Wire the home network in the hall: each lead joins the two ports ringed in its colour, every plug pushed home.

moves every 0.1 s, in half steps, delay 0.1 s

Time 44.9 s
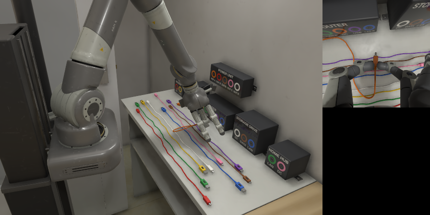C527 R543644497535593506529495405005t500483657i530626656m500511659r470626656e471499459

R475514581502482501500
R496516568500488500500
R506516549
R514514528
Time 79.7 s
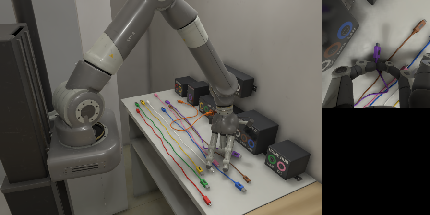C527 R565657457514598486450495413000t500489655i530624658m500506659r470628653e495512458

R500504500501500498500r500495504
Rr500493507
Rr500491509
Rr500490510
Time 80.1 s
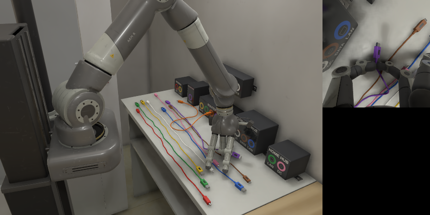C527 R565658457514598486450494414000t500489655i530624658m500506659r470629653e495512458

Rr500488511
Rr500492507
Rr500496504
Rr500499500
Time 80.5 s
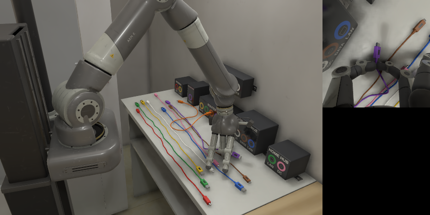C527 R565657457513598485450494414000t500489655i530624658m500506659r470627655e495512458

Rr500500499
Rr500500499
Rr500497503
Rr500495505
